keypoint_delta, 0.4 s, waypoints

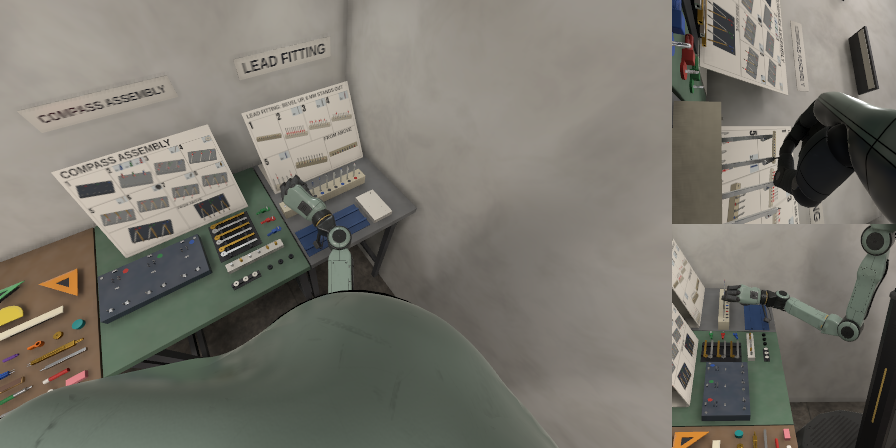R -135 613 575, -15 22 96, -82 -58 1, 0, tips 21 50 129, 25 62 130, 9 53 80, -14 51 71. Base. Head 14 56. Camera 1531, 0 83 56, 100 0 0

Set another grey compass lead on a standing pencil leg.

R502500501504502500496497500t501502499i500498499m500500501r500499501 B500500500
